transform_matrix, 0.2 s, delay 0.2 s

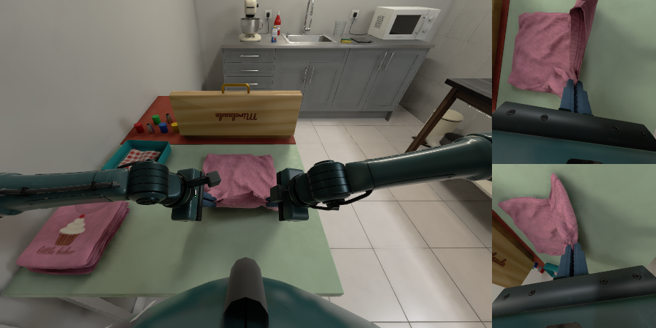R 415 -68 926, 41 36 -84, -90 0 -43, 3. L 416 93 924, 41 -36 -84, -90 0 -44, 4. Base. Head 0 43. Camera 112 0 1348, 73 0 -68, 0 -100 0
right matrix: 0.155 -0.901 0.405 0.415 -0.932 0.003 0.362 -0.068 -0.328 -0.434 -0.839 0.926; gripper: 0.003
left matrix: -0.154 -0.900 0.408 0.416 -0.935 -0.002 -0.356 0.093 0.321 -0.436 -0.841 0.924; gripper: 0.004
base: 0.000 0.000 0.000
head: -0.001 0.752

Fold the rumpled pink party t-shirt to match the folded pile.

right matrix: 0.136 -0.926 0.353 0.375 -0.931 0.002 0.364 -0.068 -0.338 -0.379 -0.862 0.901; gripper: 0.004
left matrix: -0.132 -0.926 0.355 0.375 -0.935 -0.003 -0.356 0.092 0.330 -0.379 -0.865 0.900; gripper: 0.003
